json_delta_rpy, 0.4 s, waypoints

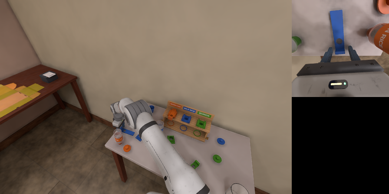R 571 465 19, -1 -1 -100, -98 19 1, 52. Base. Camera 7 166 856, 75 14 -65, 19 -98 0

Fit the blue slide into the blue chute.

{"arm": {"position": {"x": 0.3, "y": 0.0, "z": -0.5}, "rotation": {"roll": 0.0, "pitch": -0.1, "yaw": 0.2}, "grip": 0.24}, "base": {"forward": -0.8, "left": 0.0, "turn_left": 0.0}}
